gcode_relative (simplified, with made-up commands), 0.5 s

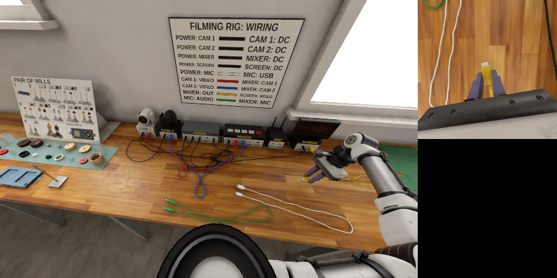R 623 -397 906, -8 32 -94, 97 22 -1, 19. Base. Camera 251 10 1465, 71 8 -70, 12 -99 0

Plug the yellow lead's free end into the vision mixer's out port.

G91 G1 X31.3 Y47.4 Z22.7 A-0.1 B-0.2 C-23.8 S0.0
